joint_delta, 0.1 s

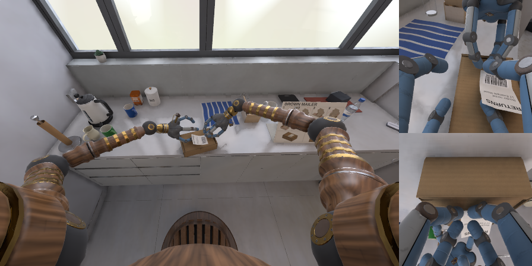R joints 40 74 -105 81 120 -59 -126, 686 -55 94, -20 65 -73, -83 29 48, 17, tips 0 -18 178, 19 0 179, 0 18 179, -18 -1 179. L joints 60 63 -109 102 107 -24 83, 695 49 126, 33 -83 -44, -52 -55 65, 83, tips 0 51 179, 51 0 179, 0 -52 179, -51 0 179. Torso joints 390. Base. Head 0 52. Camera 111 1 828, 62 0 -79, 0 -100 0

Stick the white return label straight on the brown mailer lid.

R498497498496498501499516t500484507i507499503m500500500r500500500 L497504499499501495504490t500494499i491500498m500509498r510500498 B500500500
